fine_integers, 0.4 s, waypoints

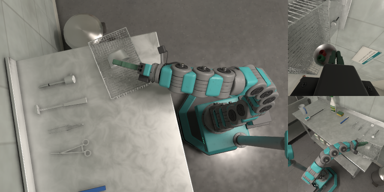R 523 -273 1007, 84 -49 -24, 31 7 95, 4. Camera 475 -8 1924, -2 -14 -99, -98 21 -1
52304,-27338,100654,14985,10872,5821,441

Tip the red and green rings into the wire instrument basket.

51907,-25613,100299,12551,12416,4239,0
